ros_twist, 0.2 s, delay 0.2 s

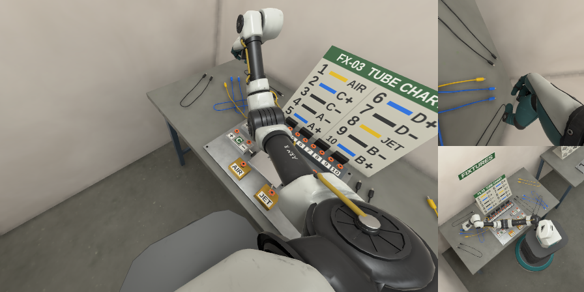R 702 -471 145, 20 -44 -87, 91 41 0, 11, tips 18 29 107, 17 65 108, 7 43 74, -10 40 66, -21 39 59. Base. Head -27 48. Camera 143 -39 486, 46 -30 -84, -44 -89 8

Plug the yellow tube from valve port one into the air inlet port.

twist: {linear: {x: 0.062, y: 0.061, z: -0.092}, angular: {x: -0.23, y: -0.24, z: 1.03}}
gripper: {position: 0.011}
thumb: {thumb_x: 0.000, thumb_y: 0.000, thumb_z: 0.000}
index: {index_x: 0.000, index_y: 0.000, index_z: 0.000}
middle: {middle_x: 0.000, middle_y: 0.000, middle_z: 0.000}
ring: {ring_x: 0.000, ring_y: 0.000, ring_z: 0.000}
little: {little_x: 0.000, little_y: 0.000, little_z: 0.000}
cmd_vel: {linear: {x: 0.000, y: 0.000}, angular: {z: 0.00}}
head: {pan: 0.00, tilt: 0.00}
